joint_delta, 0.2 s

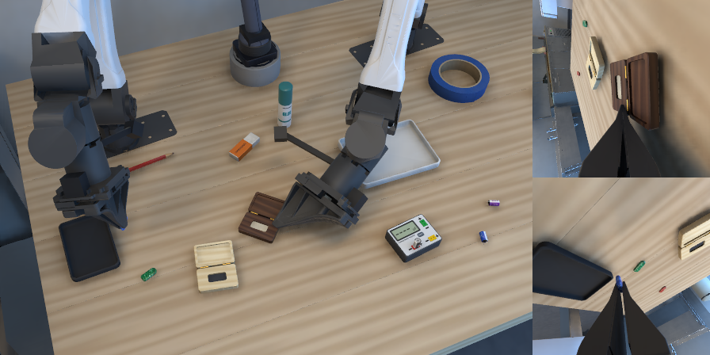R joints -23 -30 143 37 81 13, 277 -352 62, 52 -5 -85, 48 84 24, 4. L joints 44 32 120 -30 67 72, 354 -124 16, 30 -82 -48, -10 48 -87, 0. Camera 804 -366 794, -55 27 -79, 44 90 0

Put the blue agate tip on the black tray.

R422499505500485510498
